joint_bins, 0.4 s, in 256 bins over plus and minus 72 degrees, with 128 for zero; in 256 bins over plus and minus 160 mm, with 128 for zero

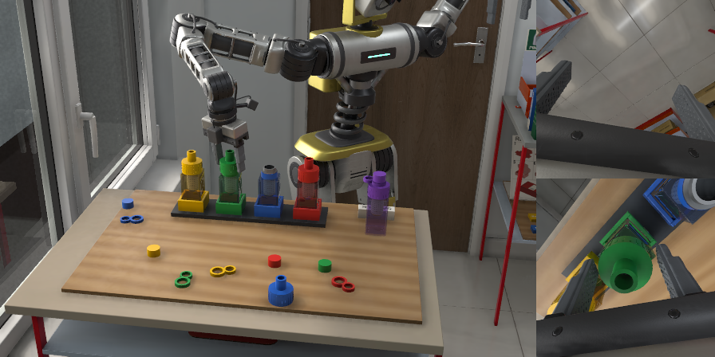R joints 65 127 -77 122 -73 80 -116, 172 -484 150, -6 15 -99, 94 34 0, 64. L joints 9 138 25 103 -33 105 -151, 277 293 455, 0 0 -100, 0 100 0, 110. Torso joints 475. Base. Camera 1627 -1169 847, -80 43 -42, 48 88 0

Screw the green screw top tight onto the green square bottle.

128 133 128 139 115 121 125 148 128 128 128 128 128 128 128 255 128 128 128 128
